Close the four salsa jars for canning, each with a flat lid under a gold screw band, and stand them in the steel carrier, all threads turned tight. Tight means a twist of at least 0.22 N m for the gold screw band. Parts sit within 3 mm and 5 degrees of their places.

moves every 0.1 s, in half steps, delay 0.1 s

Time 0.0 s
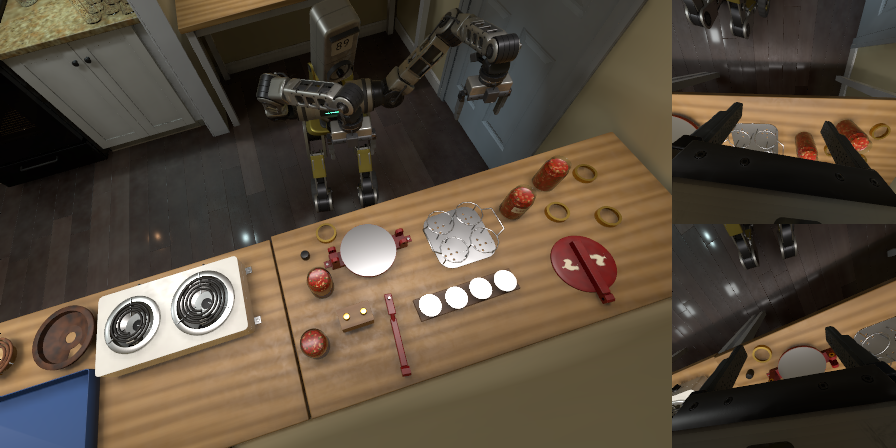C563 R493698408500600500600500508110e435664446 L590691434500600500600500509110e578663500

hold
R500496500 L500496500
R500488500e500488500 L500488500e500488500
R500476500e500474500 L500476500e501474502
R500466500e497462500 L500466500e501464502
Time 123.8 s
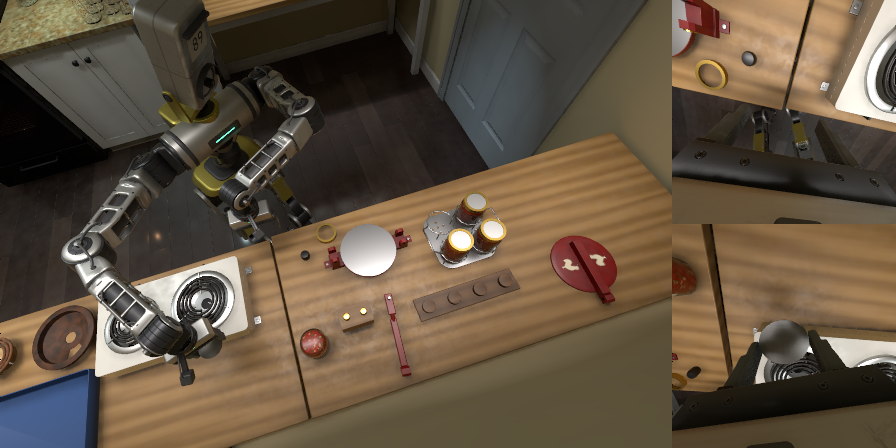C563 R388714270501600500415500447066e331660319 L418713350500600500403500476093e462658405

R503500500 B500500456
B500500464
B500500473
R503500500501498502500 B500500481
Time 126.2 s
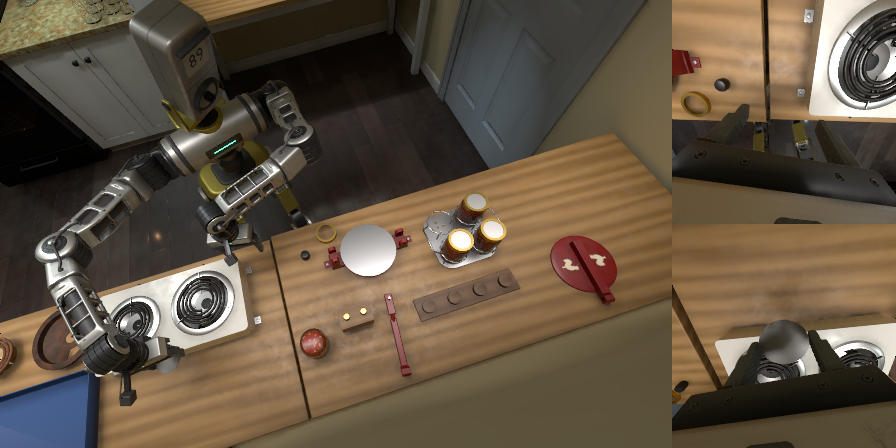C563 R368714262500600500408500460066e322660318 L410713336500600500400500491093e463658386

hold
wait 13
B500500495
B500500482
R497500500 B500500466
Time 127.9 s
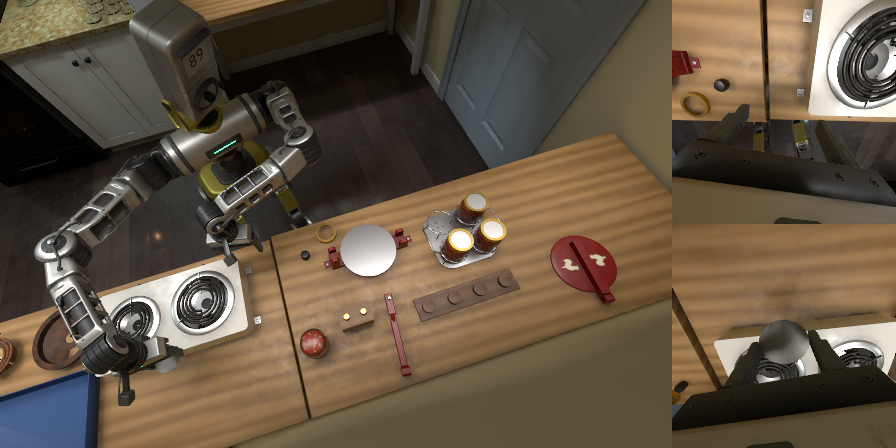C563 R365714263500600500407500462066e320660319 L409713336500600500400500493093e462658384

L497500500 B500500452
R496500501 B500500441
L497500500 B500500434
B500500432
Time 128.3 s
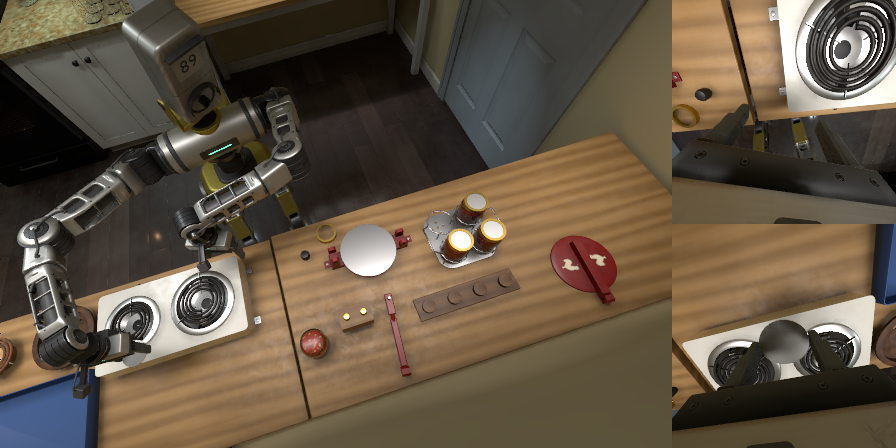C563 R335714268500600500402500479066e301660332 L391713333500600500401500510093e452658371

B500500434
B500500440
B500500450
B500500462
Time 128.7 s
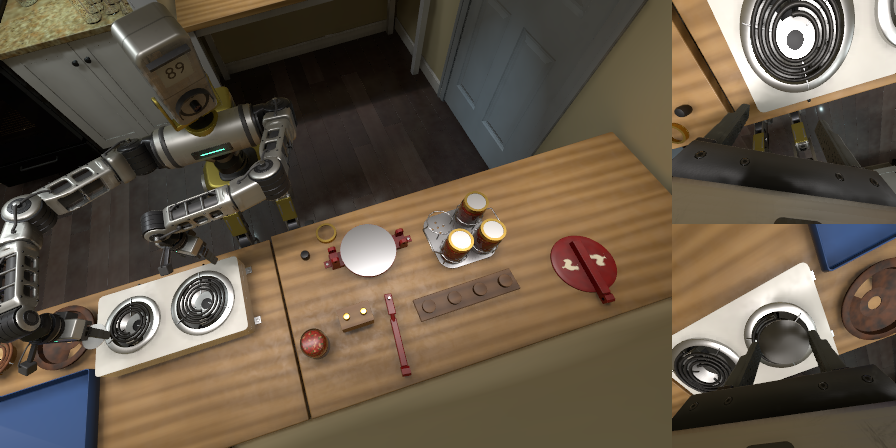C563 R306714280500600500400500498066e284660349 L373713333500600500404500529093e440658359

R502500499 L503500500 B500500477
R503500498
hold
L502500499
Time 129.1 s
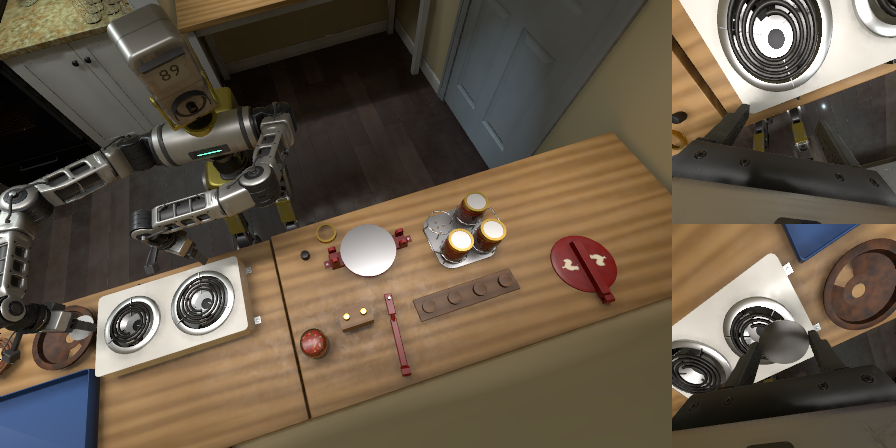C563 R301714283500600500400500502066e281660352 L370713333500600500405500533093e438658357

R500500500
L500500500
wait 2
L513500491500498500500
L531500478497496500500
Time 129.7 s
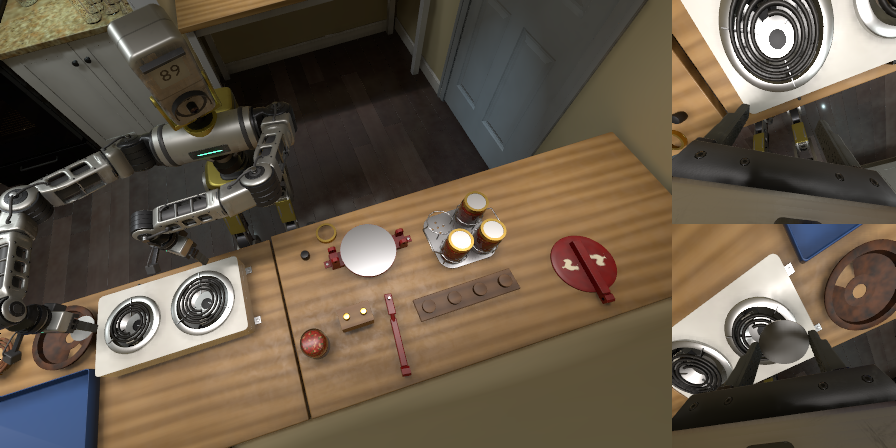C563 R301714283500600500400500502066e281660352 L370713333500600500405500532093e439658357

L559498462494494499500
L580498447494490499510
L593498438493488500500
L598498434492486499500e564498511
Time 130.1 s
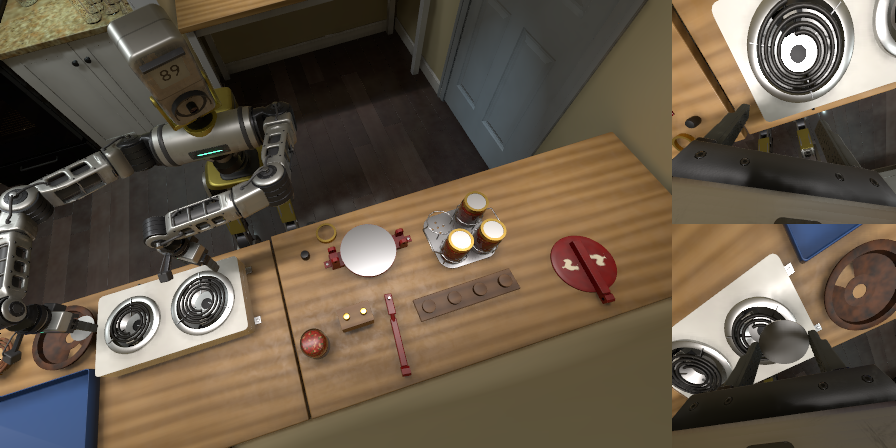C563 R301714283500600500400500502066e281660352 L384713323501600496404501526103e451659357

L601498435490482500500e558494513
L601496432489482498500e555498516
L603498431489482498500e549504515
L601498432488482501500e544504514
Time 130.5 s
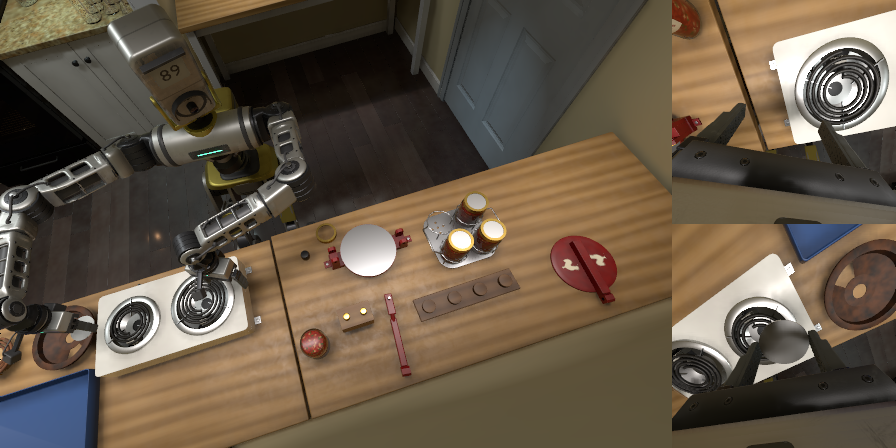C563 R301714283500600500400500502066e281660352 L407712308502599489401504514103e463658361

L600498433488480501500
L600498433487480499500
L601500432487482502500
L601500432487482502500
